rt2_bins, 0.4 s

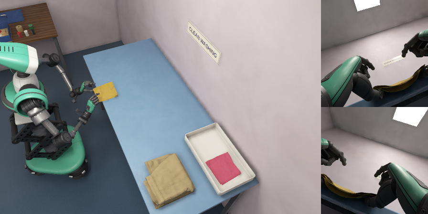R 486 -62 837, 91 41 -2, 2 -1 100, 43, tips 15 7 124, 15 86 125, 7 44 74, -10 40 66, -21 39 60. L 486 67 834, 91 -40 -2, -3 0 -100, 43, tips 15 -7 124, 15 -87 126, 6 -44 75, -10 -40 66, -21 -39 60. Base. Camera 360 -1442 2320, 28 57 -77, 91 -42 2

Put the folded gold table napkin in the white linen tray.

0 128 128 126 128 128 128 164 128 134 128 128 121 128 128 128 128 128 128 127 128 128 127 128 129 125 128 128 128 158 128 123 128 128 133 128 128 128 128 128 128 127 128 128 127 128 128 128
